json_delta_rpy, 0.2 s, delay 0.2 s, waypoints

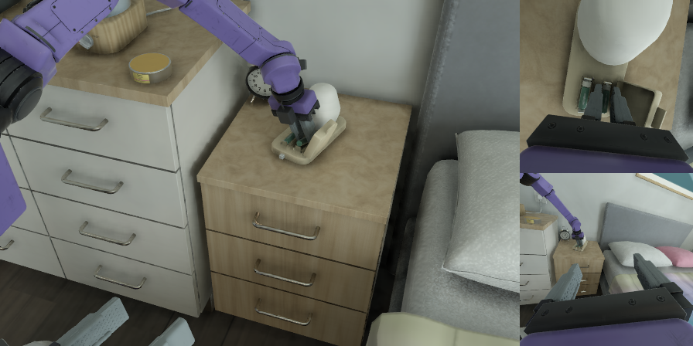R 447 -21 306, 28 96 -7, 89 -23 38, 94. L 434 682 46, 26 21 -94, 95 -24 21, 19. Camera 661 -268 765, -26 72 -65, 95 33 -1

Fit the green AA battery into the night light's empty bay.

{"right": {"position": {"x": -0.1, "y": -0.1, "z": 0.2}}, "left": {"position": {"x": -4.0, "y": -2.8, "z": 15.9}, "rotation": {"roll": 0.0, "pitch": 0.0, "yaw": -0.5}, "grip": 0.13}}
